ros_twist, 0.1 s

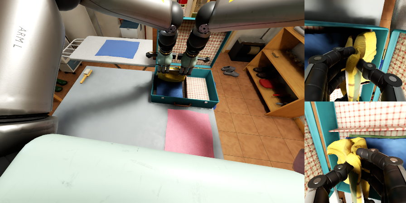R 628 -109 154, 29 0 -96, -96 -2 -29, 9, tips 0 -11 143, 23 11 145, 0 15 147, -23 11 145. L 626 12 155, 29 1 -96, 96 2 29, 6, tips 0 10 142, 23 -9 145, 0 -14 146, -23 -10 145. Base. Head 8 58. Camera 124 9 577, 52 7 -85, 14 -99 0

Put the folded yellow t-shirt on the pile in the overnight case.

right_twist: {linear: {x: -0.056, y: -0.001, z: -0.059}, angular: {x: 0.03, y: 0.23, z: 0.00}}
right_gripper: {position: 0.000}
right_thumb: {thumb_x: 0.000, thumb_y: 0.010, thumb_z: 0.001}
right_index: {index_x: 0.000, index_y: 0.000, index_z: 0.000}
right_middle: {middle_x: 0.000, middle_y: 0.000, middle_z: 0.000}
right_ring: {ring_x: 0.000, ring_y: 0.000, ring_z: 0.000}
left_twist: {linear: {x: -0.052, y: -0.002, z: -0.056}, angular: {x: 0.01, y: 0.23, z: 0.00}}
left_gripper: {position: 0.000}
left_thumb: {thumb_x: 0.000, thumb_y: 0.000, thumb_z: 0.000}
left_index: {index_x: 0.000, index_y: 0.000, index_z: 0.000}
left_middle: {middle_x: 0.000, middle_y: 0.000, middle_z: 0.000}
left_ring: {ring_x: 0.000, ring_y: 0.000, ring_z: 0.000}
cmd_vel: {linear: {x: 0.000, y: 0.000}, angular: {z: 0.00}}
head: {pan: 0.00, tilt: 0.00}
